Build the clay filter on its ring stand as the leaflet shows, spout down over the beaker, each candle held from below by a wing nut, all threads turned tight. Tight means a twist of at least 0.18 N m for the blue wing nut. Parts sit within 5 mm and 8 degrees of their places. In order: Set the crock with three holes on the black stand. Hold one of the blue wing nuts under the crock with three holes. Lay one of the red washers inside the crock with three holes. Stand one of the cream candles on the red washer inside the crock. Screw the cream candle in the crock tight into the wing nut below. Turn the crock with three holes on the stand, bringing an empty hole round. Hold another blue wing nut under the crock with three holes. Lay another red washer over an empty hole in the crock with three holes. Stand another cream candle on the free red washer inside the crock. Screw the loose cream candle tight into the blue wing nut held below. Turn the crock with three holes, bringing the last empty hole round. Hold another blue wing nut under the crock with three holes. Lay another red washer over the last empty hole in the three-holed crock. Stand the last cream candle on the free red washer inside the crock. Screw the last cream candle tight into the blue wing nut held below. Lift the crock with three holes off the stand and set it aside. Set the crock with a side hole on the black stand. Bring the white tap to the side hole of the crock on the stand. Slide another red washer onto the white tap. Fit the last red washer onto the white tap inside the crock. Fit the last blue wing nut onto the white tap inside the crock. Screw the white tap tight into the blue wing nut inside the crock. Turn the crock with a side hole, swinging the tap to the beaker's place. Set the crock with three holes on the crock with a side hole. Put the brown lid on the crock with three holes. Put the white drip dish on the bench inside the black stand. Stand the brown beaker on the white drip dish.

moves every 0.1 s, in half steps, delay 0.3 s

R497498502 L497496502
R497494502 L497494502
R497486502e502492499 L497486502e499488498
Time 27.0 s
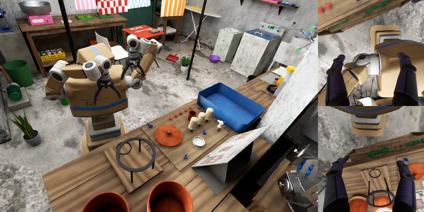C540 R439666453500600500594500535126t500426646i500574647e382625454 L473652499500600500406500465126t500575646i500426647e505617546

R497476502e501480502 L497476502e497476500
R497466502e502468503 L495464504e497464500
R497456502e501462504 L497456502e500458497
R496448501499500498500e498456507 L497448502499500498500e505456493
R496444501e496454508 L497442502e507456492
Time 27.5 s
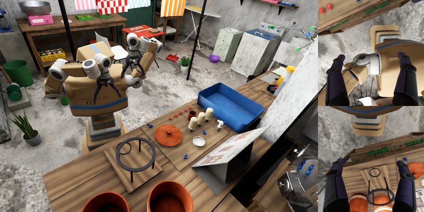C540 R439661453500600500594500535126t500426646i500574647e382620455 L473648499500600500406500465126t500575646i500426647e505613546

R496450501e499456506 L496446501e503456495
R498454501e501458504 L498454501e502456496
R498456501e501458507 L498456501e500456497
R497454502e498456507 L497454502e502456496
R496456501e498456507 L496454501e500456497
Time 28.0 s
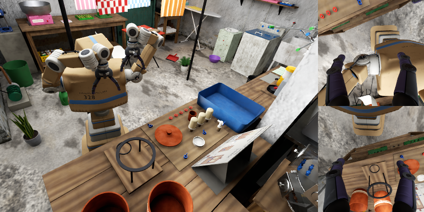C540 R439649453501600500594500535126t500426646i500574647e381608456 L473635499500600499406500465126t500575646i500426647e506602545

R496456501e499458506 L496454501e500458497
R497458500e499458506 L496456501e500458497
R498456501e499456506 L498456501e502458496
R497454502e499454508 L498454501e502456496
R496458501e498456507 L497456502e500456497
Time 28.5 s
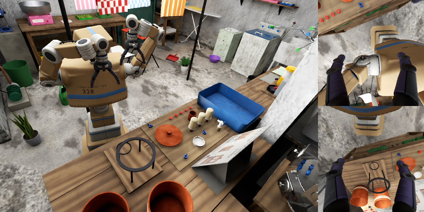C540 R439637453501600500594500535126t500426646i500574647e380597458 L473624499500600499406500465126t500575646i500426647e506591545

R496458501e499458506 L496458501e500458497
R496456501e501460504 L497458500e500458497
R497458500500500500500e502460503 L498456501e500458497
R498454501e501456504 L497452502e503456498
R497454502e499454506 L497452502e502456496
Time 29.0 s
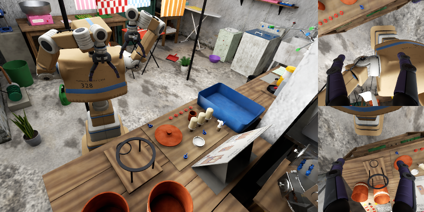C540 R439625453501600500594500535126t500426646i500574647e379585460 L473612499500600500406500465126t500575646i500426647e506579544

R496456501e499454506 L496456501e500456497
R496458501e500458503 L496458501e500456497
R496462501e501460502 L497462500e500458497
R498472501e501462504 L498470501e499460498
R498482501e499474506 L498482501501500502500e499474498
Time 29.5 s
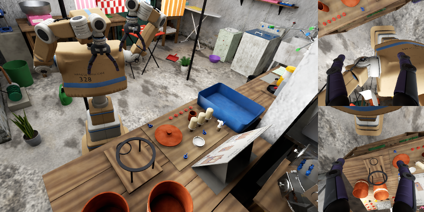C540 R439614453500600500594500535126t500426646i500574647e378573462 L473600499500600499406500465126t500575646i500426647e506567544

Re500490503 Le500492497
hold
L496496501
R496496501
hold
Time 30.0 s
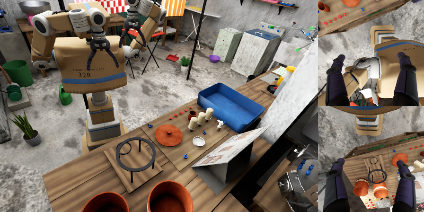C540 R439612453500600500594500535126t500426646i500574647e378567463 L473598499499600500406500465126t500575646i500426647e506562544

hold
R497498502502504499500
R495498504504512499500
R495498504507524499500
R495498504509534498500
R495498504512544499500
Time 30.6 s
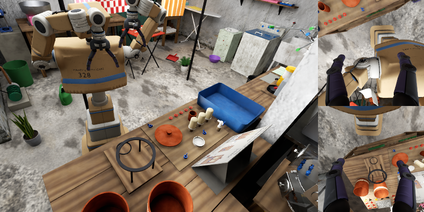C540 R439612453501600501595499532126t500426646i500574647e378567463 L473598499499600500406499465126t500575646i500426647e506562544

R494498505514554499500
R494498505517566499500
R495498504520574502500
R494500502524582504500
R494500499525590506500
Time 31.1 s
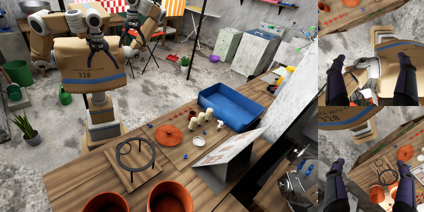C540 R439612454504599512599497488126t500426646i500574647e374565461 L473598499499600500406499465126t500575646i500426647e506562544

R493500498526600510500
R491502495528608516500
R490504490529610518500
R487508487532616521500
R485510484533620525500
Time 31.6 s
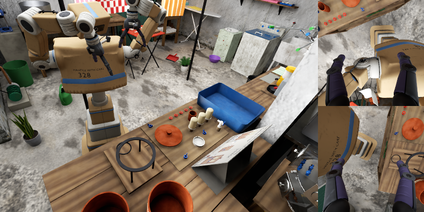C540 R438613454513595527556516419126t500426646i500574647e366563456 L473598499499600500406499465126t500575646i500426647e506562544

R480514480535622531500
R476518476536626533500e460500478
R470522475536626536500
R465526474535628538500
R456530471534626540500
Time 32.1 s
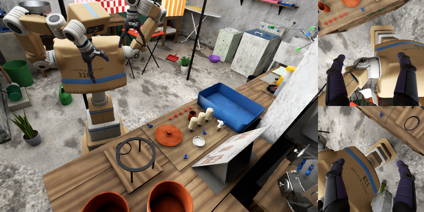C540 R435617449526590535450543425126t500426646i500574647e355563449 L473598499499600500406499465126t500575646i500426647e506562544

R450534468534628540500
R445536469531624539500
R440540469528622539500
R434542468525622539500
R430542469521618537500
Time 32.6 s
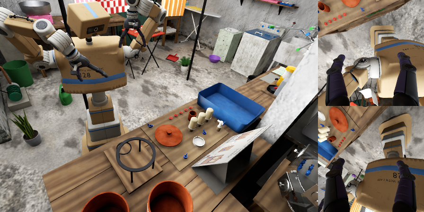C540 R424625441533590529408523532126t500426646i500574647e342565443 L473598499499600500406499465126t500575646i500426647e506562544

R424540471519614534500
R421538471515610532500
R419536472511606530500
R422534475508600527500
R426530477503592523500e471514492
